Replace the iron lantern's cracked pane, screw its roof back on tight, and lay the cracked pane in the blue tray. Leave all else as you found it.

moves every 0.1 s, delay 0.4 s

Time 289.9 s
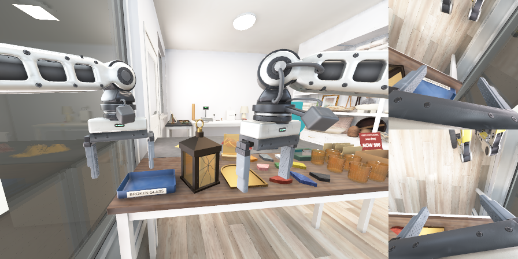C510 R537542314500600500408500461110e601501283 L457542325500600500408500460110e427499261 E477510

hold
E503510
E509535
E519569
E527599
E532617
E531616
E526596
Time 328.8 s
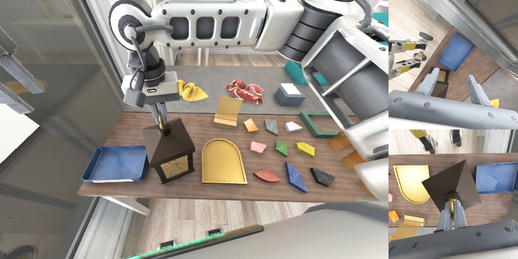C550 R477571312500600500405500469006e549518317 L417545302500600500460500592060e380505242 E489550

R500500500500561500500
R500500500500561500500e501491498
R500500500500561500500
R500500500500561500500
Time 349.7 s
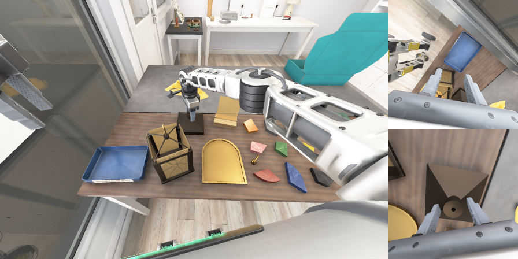C550 R495621369501600500463500593058e538547315 L426550293500600500460500592039e379506241 E489550

L554532499
L554532507e543492554
L552532515e549497553
L550531522e550504548
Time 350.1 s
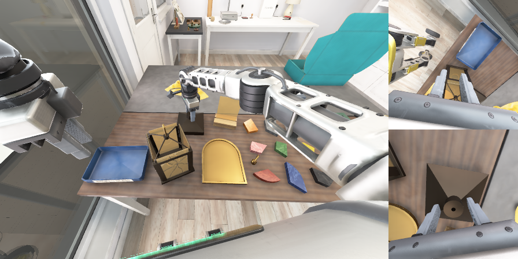C550 R495621369501600500463500593058e538547315 L447562284500600500460500592024e382503247 E489550

L544529526
L537526527
L526521522
L516516516500500500500
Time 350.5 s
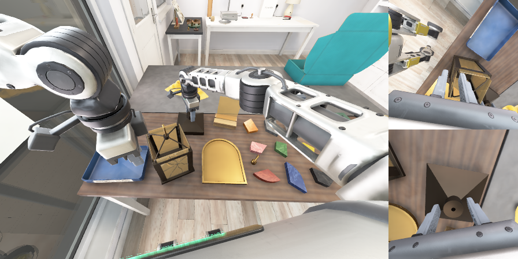C550 R495621369501600500463500593058e538547315 L469576287500600500460500592024e399500270 E489550

L507508509
L502503504
hold
hold
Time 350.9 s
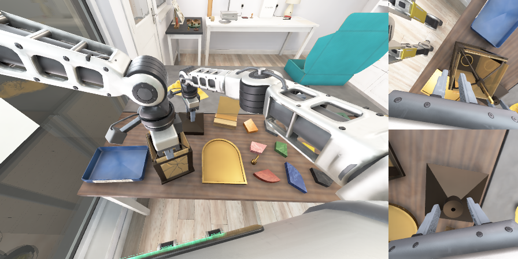C550 R495621369501600500463500593058e538547315 L483586297500600499460501592024e415505284 E489550

L500510500
L499520500
L499520500
L500515500501500500476
hold
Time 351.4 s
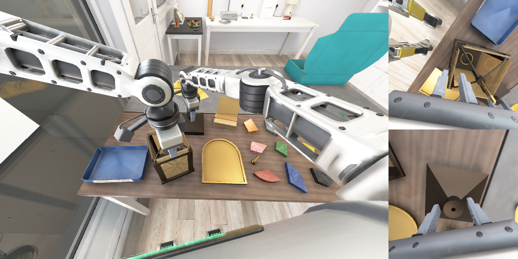C550 R495621369501600500463500593058e538547315 L484587299500600499460501592024e418507285 E489550

L500502500500500500500
hold
hold
L499489500
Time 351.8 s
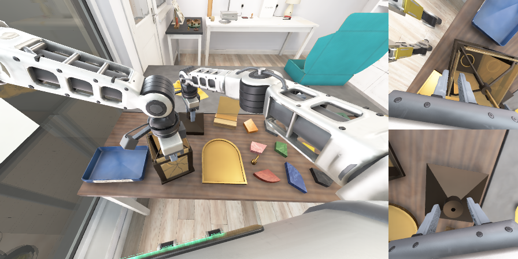C550 R495621369501600500463500593058e538547315 L484595298500600500460500592007e418511287 E489550

L499477500e497486494
L500463500e496478490
L501455500e495478489
L500450500e494477487
L500449501e495477487
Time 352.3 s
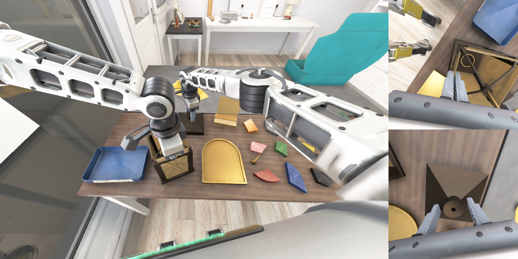C550 R495621369501600500463500593058e538547315 L483594298500600500460500592003e418511287 E489550

L500450500e497479487
L500452500e498481488
L500460500e499485490
L500469500e500489492
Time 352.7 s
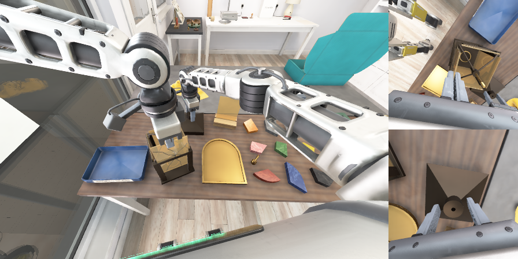C550 R495621369501600500463500593058e538547315 L483576299500600500460500592003e416501282 E489550

L500483500
hold
hold
hold
